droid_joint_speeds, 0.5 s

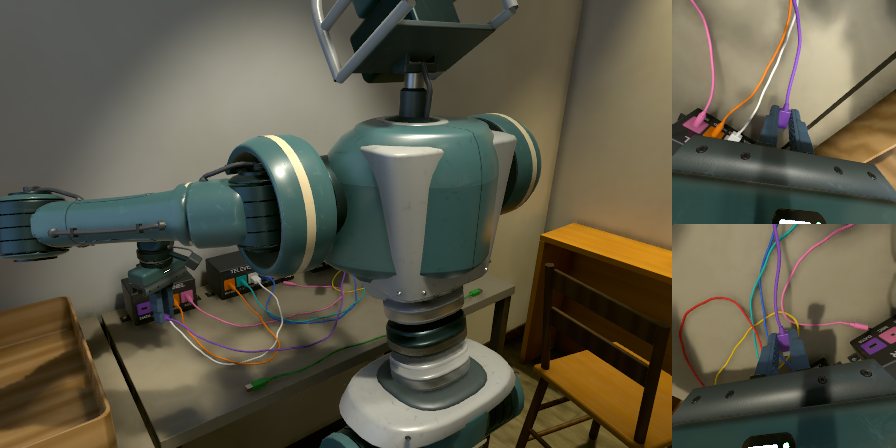R joints 84 42 -105 99 -97 73 -94, 456 -193 90, -1 0 -100, 46 89 -1, 15. L joints 82 55 -102 100 -98 72 -105, 449 276 89, 0 0 -100, -47 88 0, 15. Torso joints 448. Base. Camera -463 482 609, 77 -54 -34, -58 -82 1

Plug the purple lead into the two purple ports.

[-0.07, -0.61, 0.08, -0.70, 0.11, 0.04, -0.78, 1.00, -0.04, -0.32, 0.04, -0.68, 0.16, -0.02, -1.10, 1.00, 0.002, 0.000, 0.000, 0.000]
